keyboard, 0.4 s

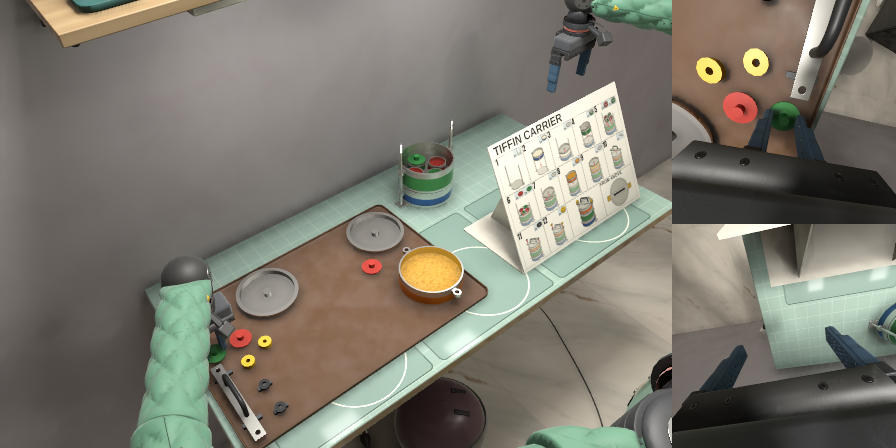R 527 705 1276, 0 100 0, -79 0 -62, 110. L -318 916 660, 0 100 0, -82 0 -57, 31. Base. Camera 946, -5 67 74, 100 8 0

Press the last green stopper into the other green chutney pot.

L> f2 x31
